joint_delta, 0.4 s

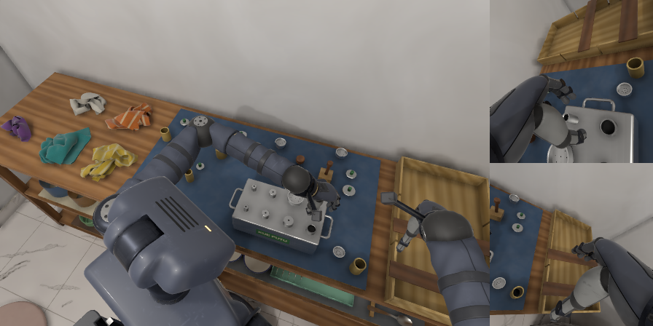R joints -14 127 26 113 101 -54 43, 509 -309 360, 0 0 -100, 100 0 0, 96, tips 15 -12 123, 21 106 124, 4 106 125, -13 107 122, -28 104 102. L joints 89 14 -89 101 58 -70 60, 510 -93 190, -1 0 -100, -84 54 0, 54, tips 15 -12 124, 24 -81 125, 6 -81 125, -10 -40 62, -22 -39 57. Torso joints 705. Base. Camera 33 -200 1029, 44 39 -81, 65 -76 -1

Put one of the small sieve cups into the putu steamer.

R500501502498503498498500 L465366467373478562457499t500500500i500500500m500500500r500500503l500500503 T498
